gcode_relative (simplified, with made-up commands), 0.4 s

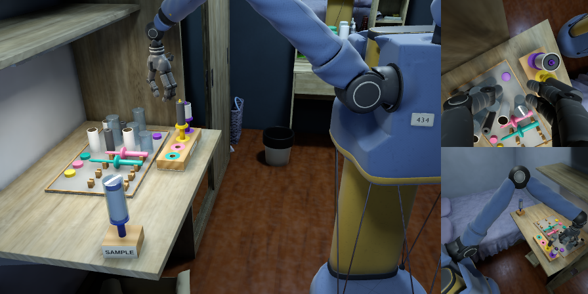R -307 -933 1078, -1 1 -100, 68 73 0, 46, tips 0 -35 176, 15 33 178, -15 34 178. Base. Camera 1242 -714 1658, -88 1 -48, 3 100 -2

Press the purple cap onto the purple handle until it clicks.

G91 G1 X-3.8 Y-22.1 Z-23.8 A-0.1 B-0.1 C-16.1 S46.4
